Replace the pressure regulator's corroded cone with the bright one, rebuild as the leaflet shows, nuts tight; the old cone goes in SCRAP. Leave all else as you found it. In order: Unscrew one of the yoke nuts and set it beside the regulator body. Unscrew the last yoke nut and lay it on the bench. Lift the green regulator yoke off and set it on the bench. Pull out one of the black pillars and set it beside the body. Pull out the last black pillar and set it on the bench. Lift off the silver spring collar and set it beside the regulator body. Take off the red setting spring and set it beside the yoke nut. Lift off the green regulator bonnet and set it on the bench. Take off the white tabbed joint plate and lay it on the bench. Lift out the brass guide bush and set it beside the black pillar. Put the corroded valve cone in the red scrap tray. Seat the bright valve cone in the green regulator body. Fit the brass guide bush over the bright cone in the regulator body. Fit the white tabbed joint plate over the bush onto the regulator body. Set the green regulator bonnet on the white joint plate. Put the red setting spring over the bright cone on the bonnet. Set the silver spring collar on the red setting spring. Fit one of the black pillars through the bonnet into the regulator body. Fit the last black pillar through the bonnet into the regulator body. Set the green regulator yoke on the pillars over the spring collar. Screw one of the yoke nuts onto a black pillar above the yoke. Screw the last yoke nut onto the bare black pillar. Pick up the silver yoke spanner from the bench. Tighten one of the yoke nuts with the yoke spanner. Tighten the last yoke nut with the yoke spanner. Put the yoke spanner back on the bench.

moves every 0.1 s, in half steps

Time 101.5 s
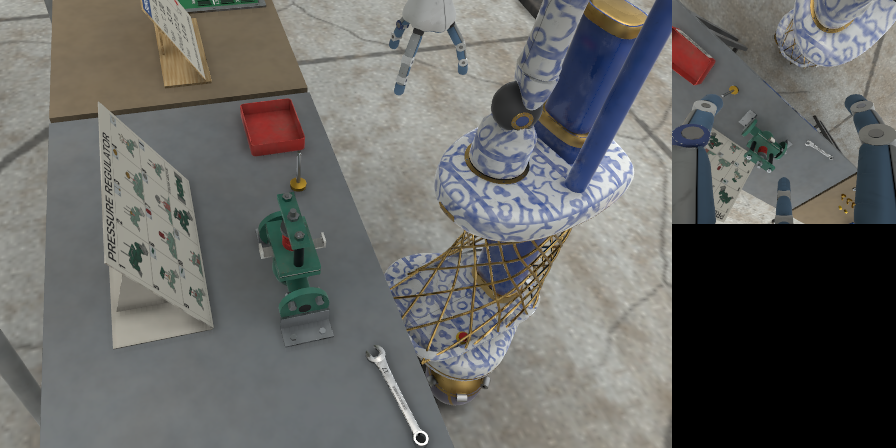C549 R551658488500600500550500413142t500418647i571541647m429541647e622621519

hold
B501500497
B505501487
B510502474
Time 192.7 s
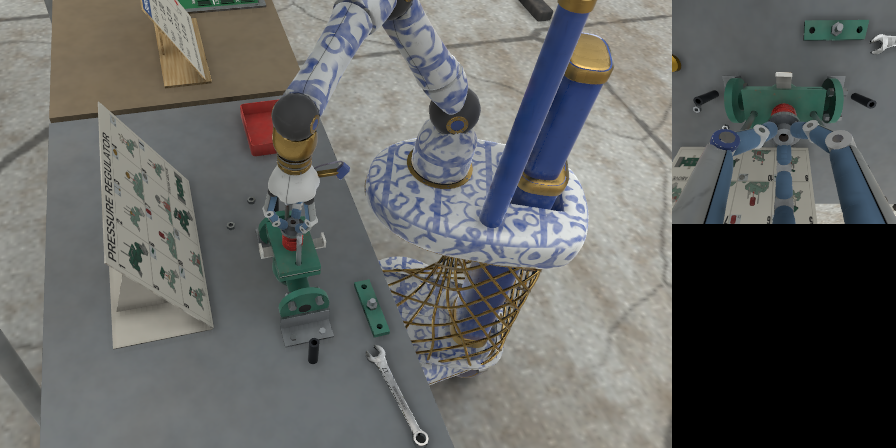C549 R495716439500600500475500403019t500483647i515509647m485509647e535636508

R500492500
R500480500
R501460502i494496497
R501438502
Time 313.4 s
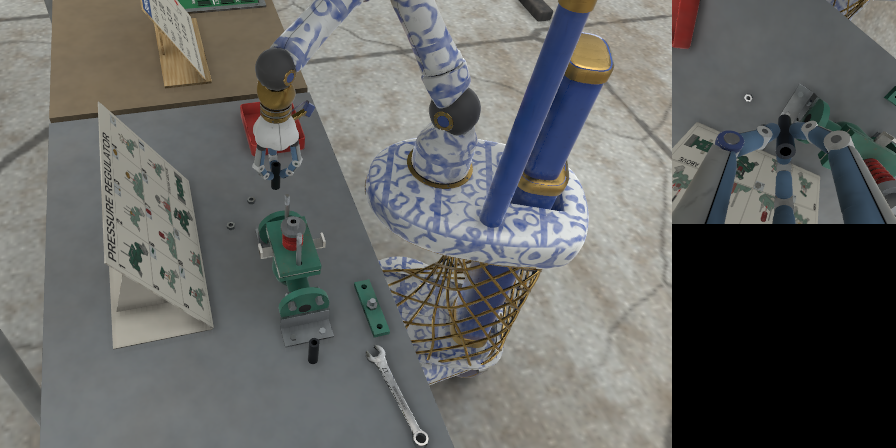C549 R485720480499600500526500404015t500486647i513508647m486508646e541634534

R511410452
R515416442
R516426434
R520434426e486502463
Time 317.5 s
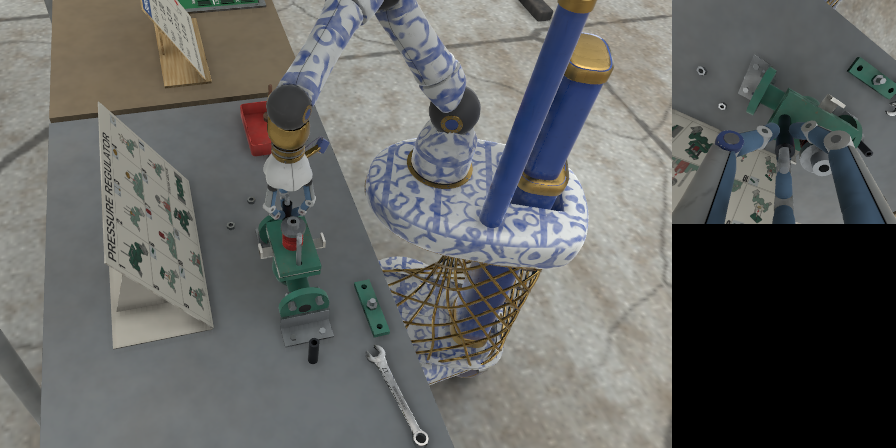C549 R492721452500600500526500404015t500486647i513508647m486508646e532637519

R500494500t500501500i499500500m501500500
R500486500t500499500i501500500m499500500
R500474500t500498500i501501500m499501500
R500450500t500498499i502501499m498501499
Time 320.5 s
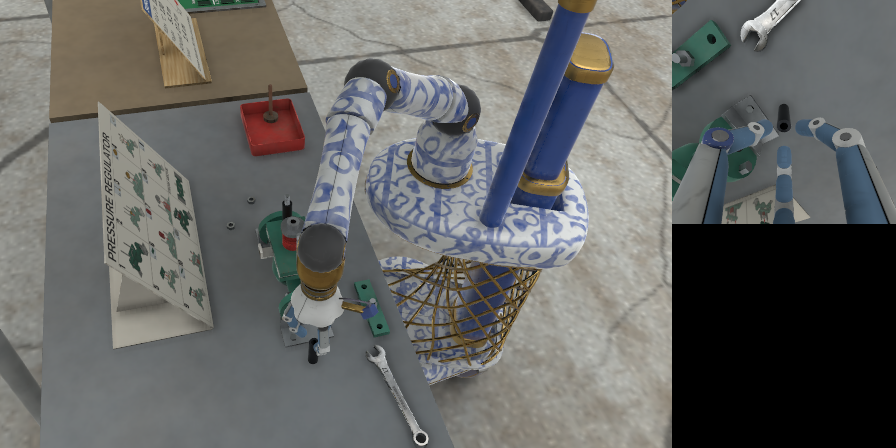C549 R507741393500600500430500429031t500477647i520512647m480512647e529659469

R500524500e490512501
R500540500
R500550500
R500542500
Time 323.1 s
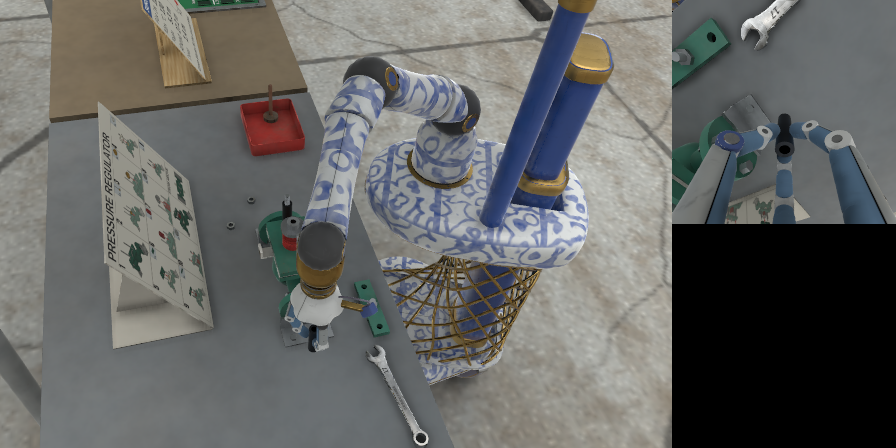C549 R507739394500600499430499429015t500486647i514508647m486508647e528659470

R496400518
R494400527
R490402535e509466533
R489406544
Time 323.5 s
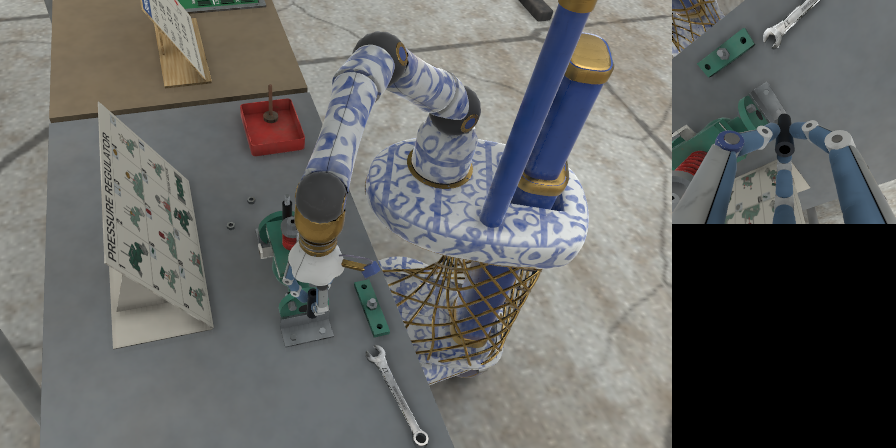C549 R505717400500600499430499429015t500486647i514508647m486508647e531650477

R485412551
R486416559
R483424569502500499500
R480434578
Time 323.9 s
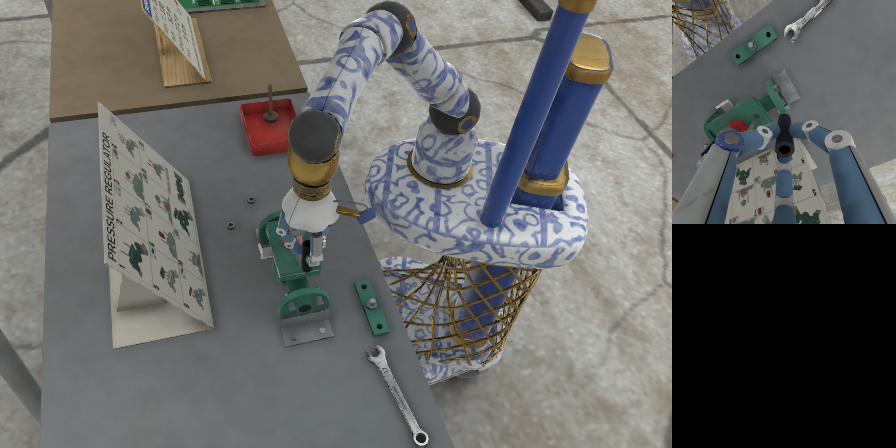C549 R502700413500600499430499429015t500486647i514508647m486508647e535642487

R480452580
R481470576
R485490558
R493510530
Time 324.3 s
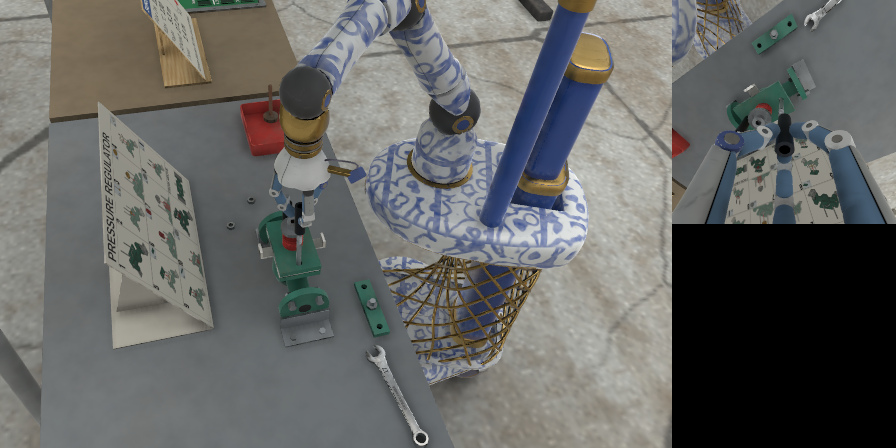C549 R499695427500600499430499429015t500486647i514508647m486508647e539635498

R497516509
hold
hold
hold
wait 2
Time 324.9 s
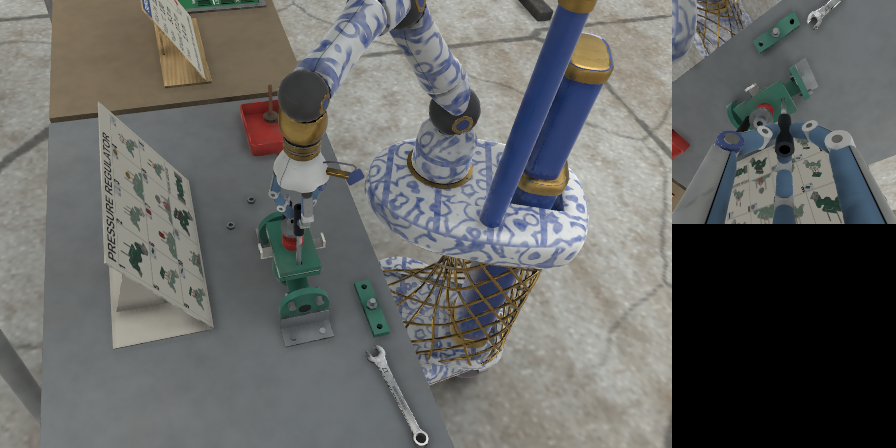C549 R498697427500600499430500429015t500486647i514508647m486508647e539635499

R501500502
R503502501
R503506501
R500508500
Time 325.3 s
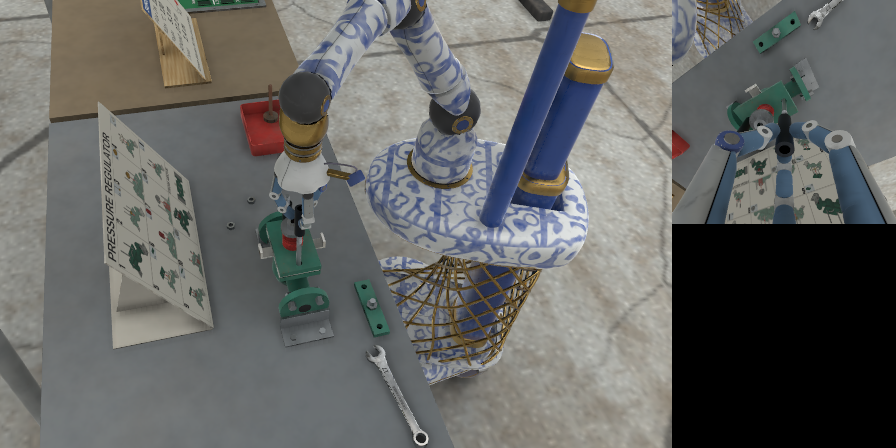C549 R499698428500600499430500429015t500486647i514508647m486508647e539635499

R498508501
R500508500
R501508502
R501508502
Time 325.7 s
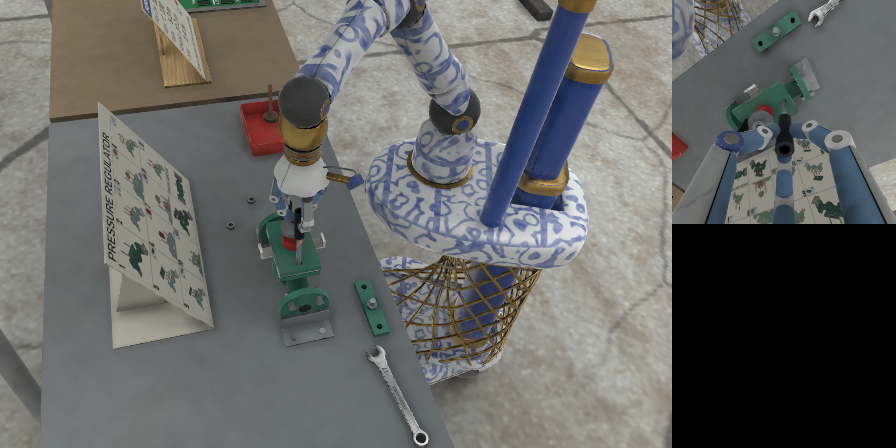C549 R498700428500600499430500429015t500486647i514508647m486508647e539635499

hold
R500502500
hold
hold
hold
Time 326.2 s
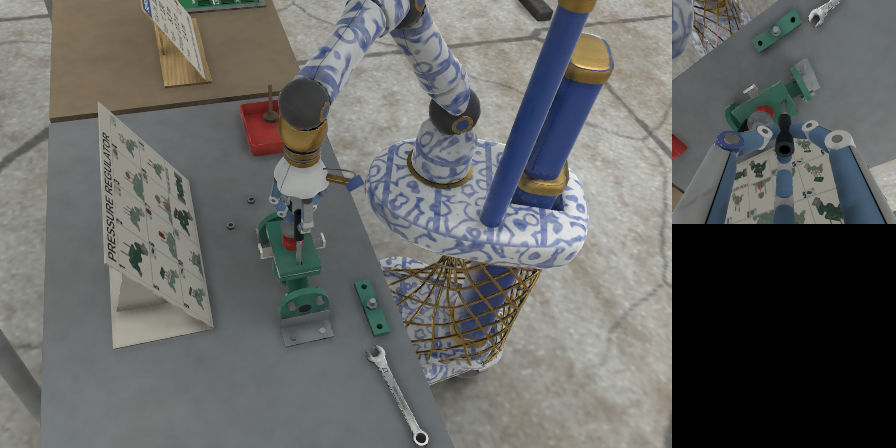C549 R498701428500600499430500429015t500486647i514508647m486508647e539635499

R500508500
R500522500
R500544500m507494496e486508503
R500564500
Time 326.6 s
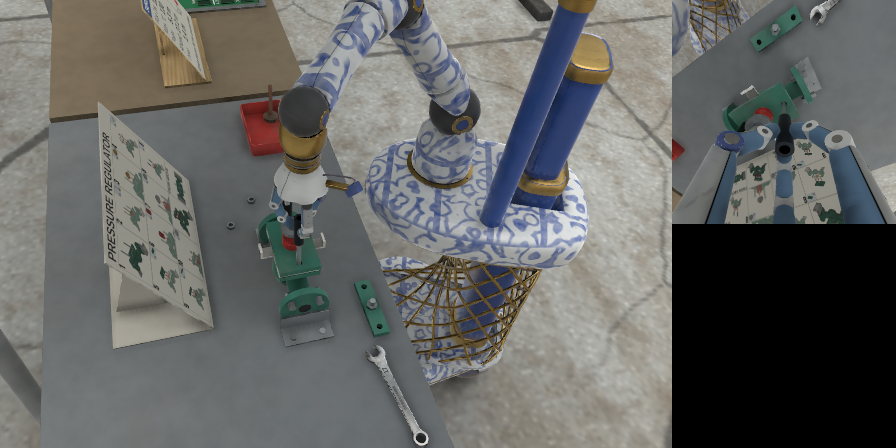C549 R498706428500600500430500429015t500486647i514508647m486508647e537636499

R500568500
R503562501
R503544501
R500526500
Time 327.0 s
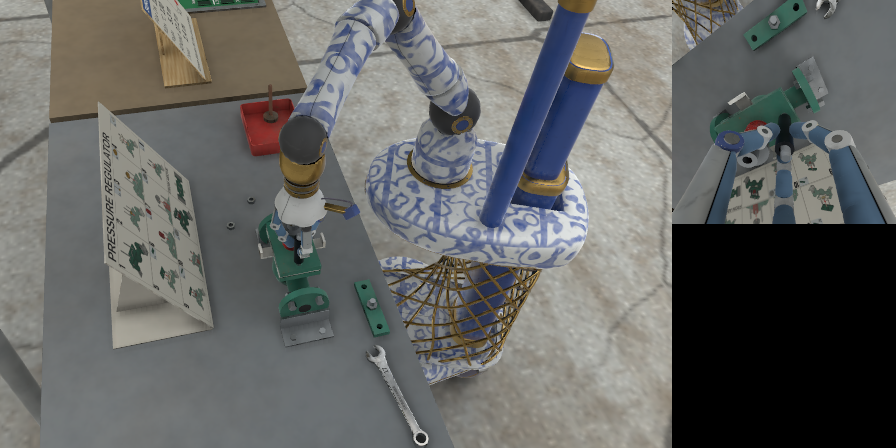C549 R499719428500600500430500429015t500486647i514508646m486508647e535638499

R500510500
hold
hold
hold
Rt500503498i497498498m504497498
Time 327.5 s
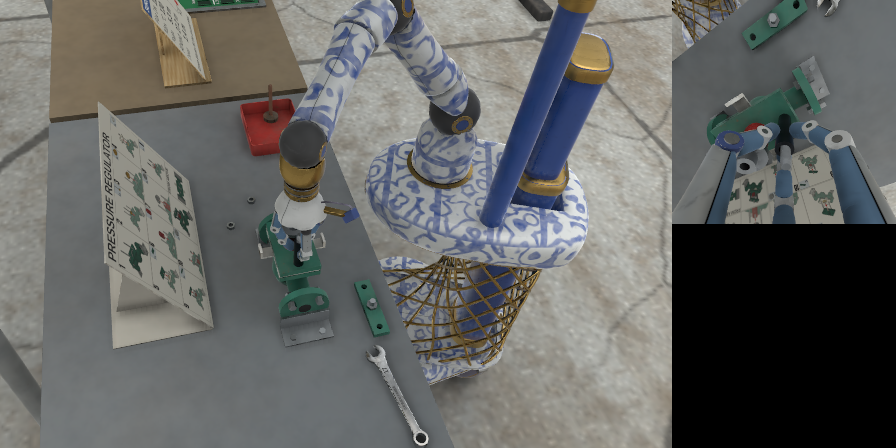C549 R499720428500600500430500429015t500486647i514508646m486508647e534638499

R500496500t500499500i499500500m501500500
R500488500i501501500m499500500
R500476500t500499500i502501500m499501500
R500454500t500498500i502501500m498501500
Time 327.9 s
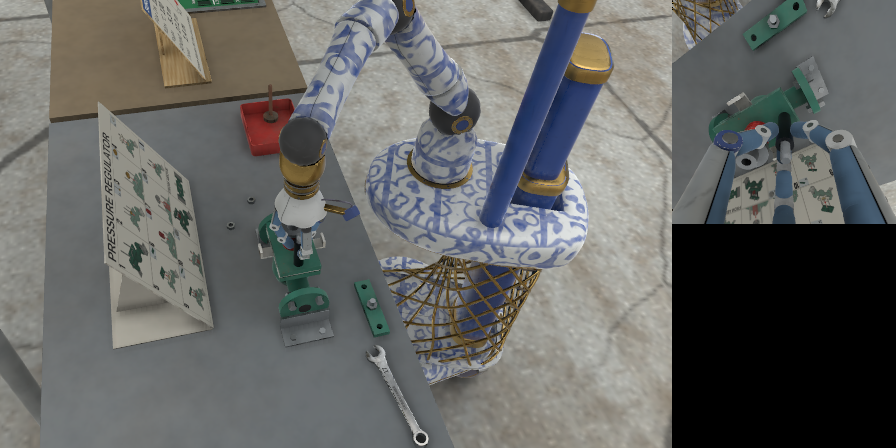C549 R499718428500600500430500429018t500484647i515509647m485509648e535637499

R502434499t500497500i502501500m498501500
R511430501500496500500t500492500i506503500m494503500
R525438498500492500500t500494499i504503500m496503499
R556462492502486499500i503502500m497502499
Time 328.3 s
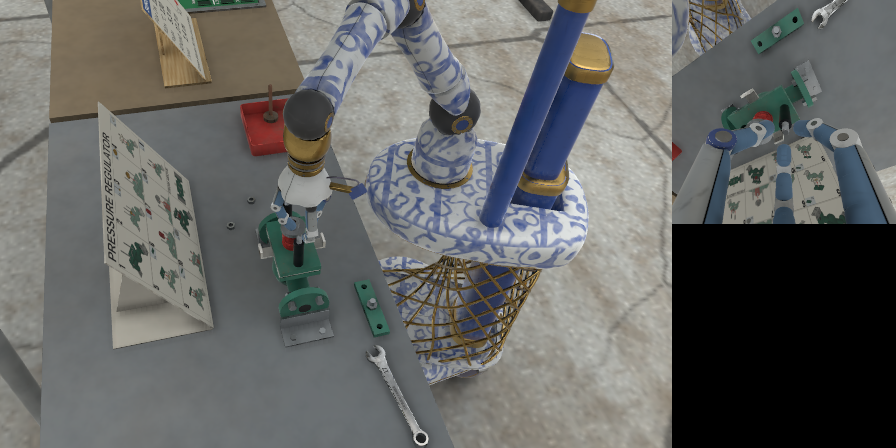C549 R501704427500600499432499427029t500478647i520511647m481511647e539634500

R585488489503480501500e536480507
R597516489500478500500
R594540490500478500500
R583560489501478497500
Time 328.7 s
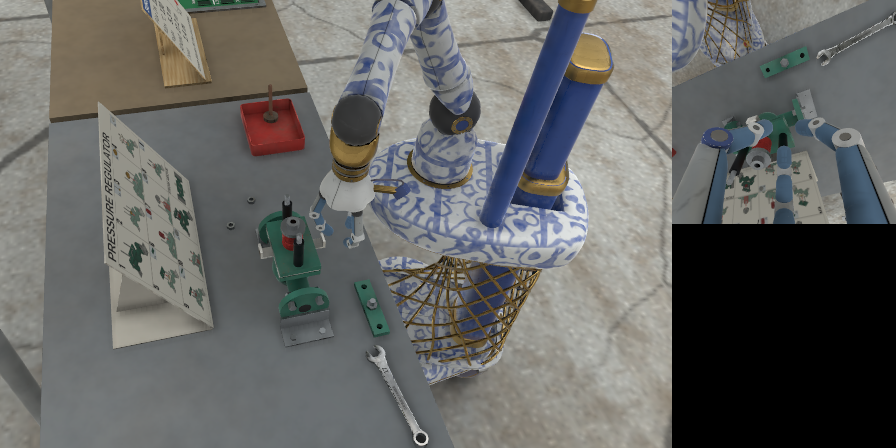C549 R520706425499600500444499417031t500477646i520512647m480512647e547630501

R570574489499478498500
R557584494499478498500
R547590495500478500500
R534596495500478500500
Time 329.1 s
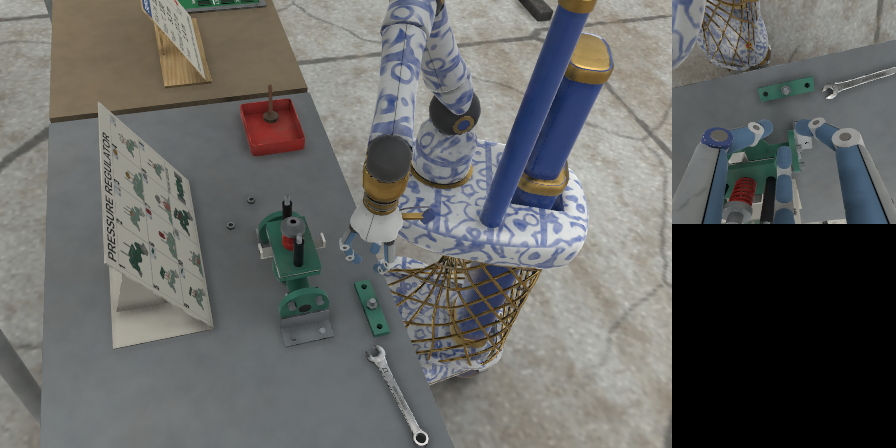C549 R533724423500600500458500409031t500477646i520512647m480512647e546631498

R525598498499478498500
R516590499497480499500e460530473
R510578499497482499500
R504554499498488501500
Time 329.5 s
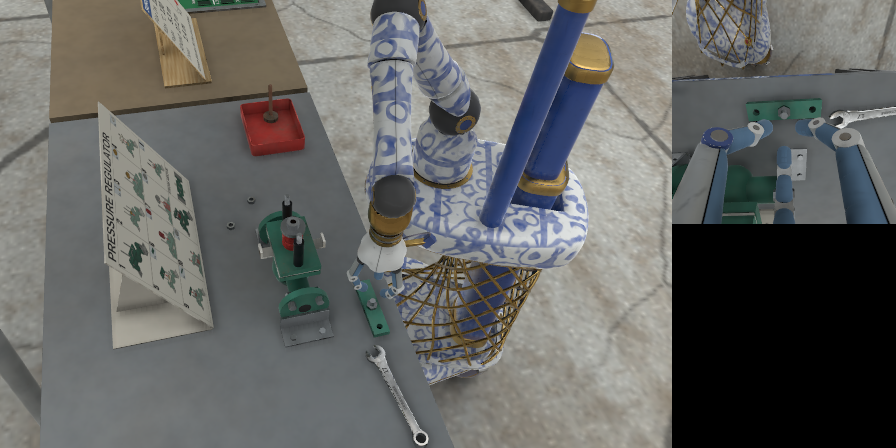C549 R537744422500600500472500404031t500477646i520512647m480512647e538637491

R502532499500492500500
R501514502
hold
hold
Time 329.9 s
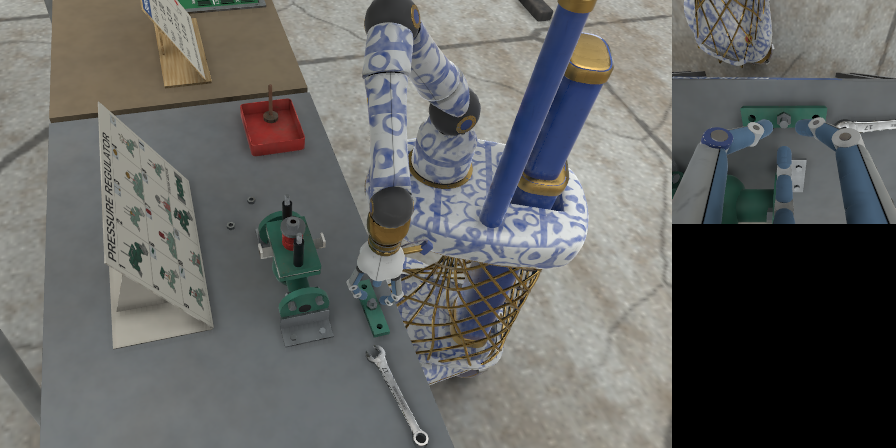C549 R537748422500600500475500403031t500477646i520512647m480512647e537639490

hold
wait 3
R497500499
hold
hold
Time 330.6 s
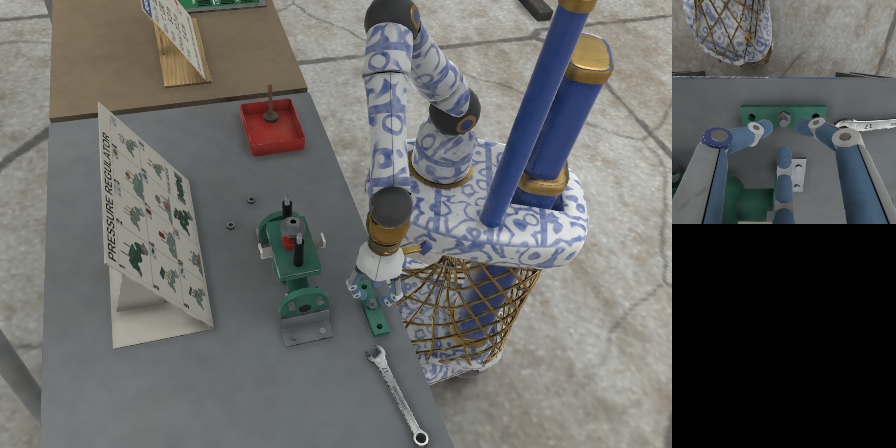C549 R537748422500600500475500403031t500477646i520512647m480512647e536639490

hold
R500508500t500502500i499499500m501499500
R500516500t500503499i495497498m505497498
R500526500t500501500i498499500m502499500
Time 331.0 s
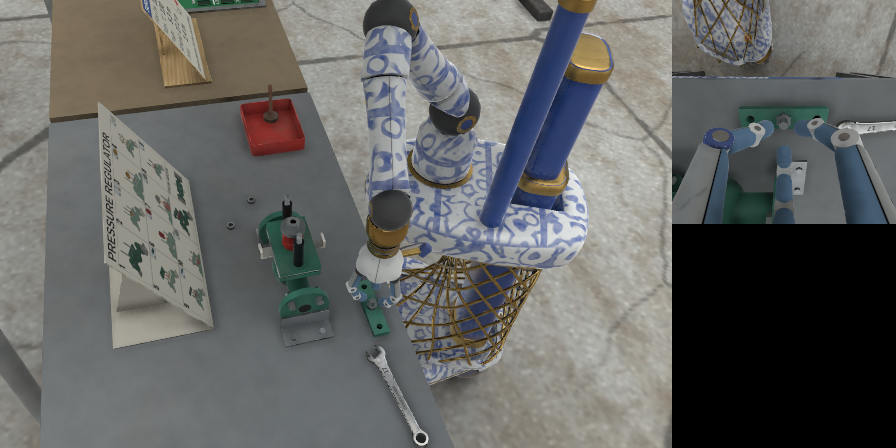C549 R536751422500600500475500403026t500479646i518510646m482511646e536640489

R500534500t500501500i498499500m501499500
R500528500t500504499i496497498m504497498
R500518500t500500501i501500500m499500500
R501508502t500502500i497498499m503498499
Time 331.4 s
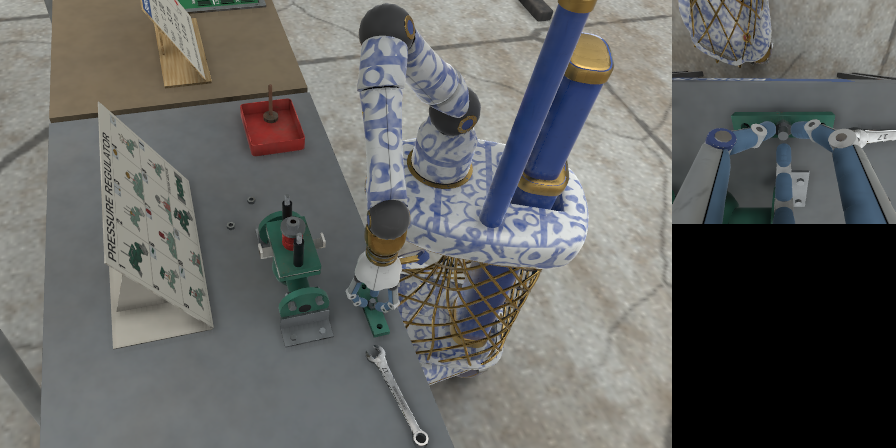C549 R537756422500600500475500403023t500480646i516509645m484509645e534642486

Rt500500501i501501502m499501502
R500500500t500502499i498499500m502499500
Rt500500501i501501501m499501501
hold
Rt500499500
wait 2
Rt500503500i498499500m502499500
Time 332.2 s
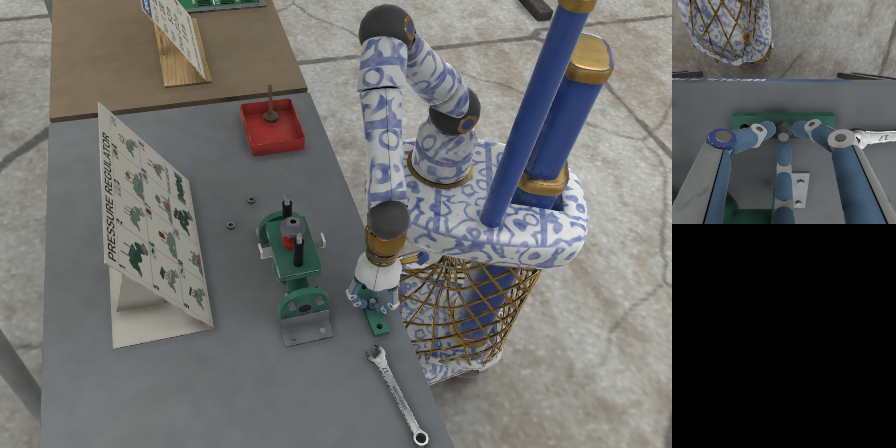C549 R537756422500600500475500403023t500480646i517509647m483510646e534642486

Rt500504500i496498500m504498500
Rt500504500
Rt500504500i496497500m504497500
Rt500504500i496497500m504497500
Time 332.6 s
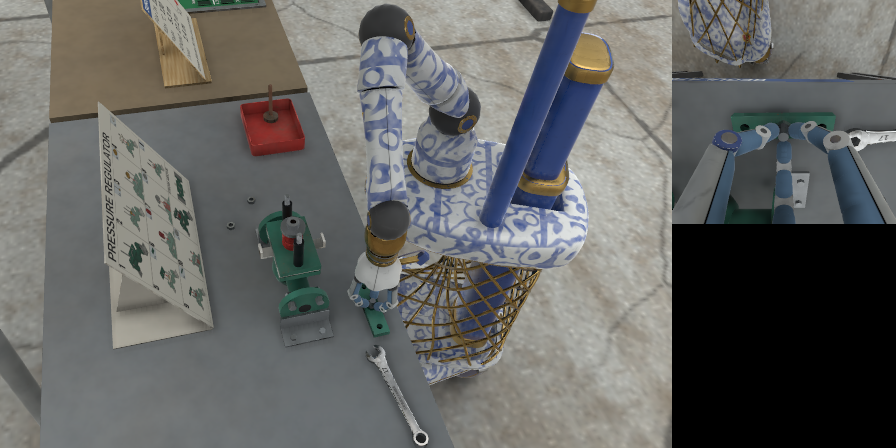C549 R537756422500600500475500403013t500485646i512507647m487507647e534642486

Rt500504500i496497500m504497500
Rt500499500i495498500m505498500
Ri499500500m503499500
Rt500506498i493496496m506497497
Rt500511495i487493491m512493492
R501498502t500514493i482490488m516491488
